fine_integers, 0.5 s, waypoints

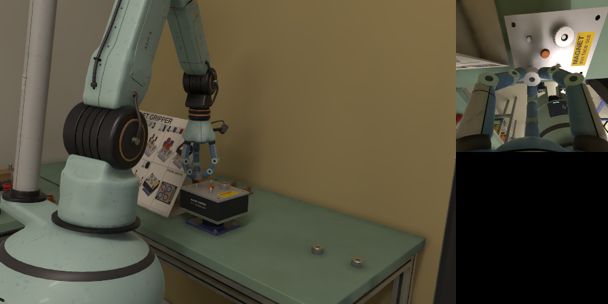R 336 129 150, 1 0 -100, -57 -82 -1, 23, tips 0 -20 146, 17 10 146, -16 10 146. Base. Camera -477 -728 472, 72 66 -22, 68 -73 5
33620,12895,15009,-29905,9419,-209,2300,0,-1987,14632,1727,967,14570,-1621,961,14644,0,0,0

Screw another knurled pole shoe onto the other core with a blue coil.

47348,1668,16548,-30989,5211,-200,855,0,-430,13888,77,-87,13577,221,-126,13608,3,17,0
